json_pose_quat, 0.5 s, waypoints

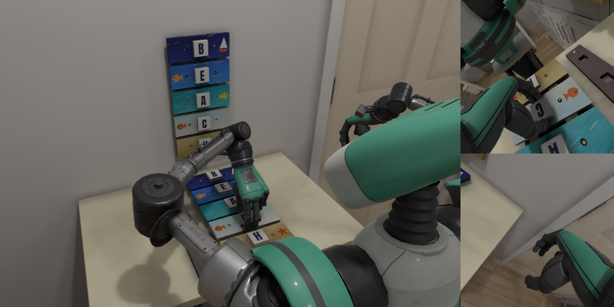R 482 -299 1085, 0 0 -100, 100 0 0, 47, tips 15 15 124, 24 78 126, 6 78 125, -10 40 66, -22 39 59. L 421 95 997, 1 1 -100, 100 -2 1, 36, tips 15 -21 124, 24 -72 125, 6 -72 125, -10 -43 56, -22 -42 51. Base. Camera -214 417 1617, 79 -35 -51, -41 -91 0
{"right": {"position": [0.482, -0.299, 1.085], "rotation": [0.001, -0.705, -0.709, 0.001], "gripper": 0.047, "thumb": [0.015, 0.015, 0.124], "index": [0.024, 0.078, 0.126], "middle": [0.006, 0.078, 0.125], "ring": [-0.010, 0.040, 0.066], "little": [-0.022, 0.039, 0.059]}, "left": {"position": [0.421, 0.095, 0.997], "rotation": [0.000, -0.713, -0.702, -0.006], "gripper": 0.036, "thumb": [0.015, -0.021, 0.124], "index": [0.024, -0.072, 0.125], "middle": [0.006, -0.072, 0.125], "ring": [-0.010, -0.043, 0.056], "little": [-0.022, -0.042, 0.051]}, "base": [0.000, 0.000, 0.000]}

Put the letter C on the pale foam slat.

{"right": {"position": [0.483, -0.298, 1.084], "gripper": 0.048, "middle": [0.006, 0.078, 0.126], "little": [-0.021, 0.039, 0.059]}, "left": {"position": [0.422, 0.095, 0.996], "rotation": [-0.001, -0.713, -0.701, -0.007], "gripper": 0.049, "thumb": [0.015, -0.013, 0.124], "index": [0.024, -0.079, 0.125], "middle": [0.006, -0.079, 0.125], "ring": [-0.011, -0.042, 0.056], "little": [-0.021, -0.041, 0.052]}}
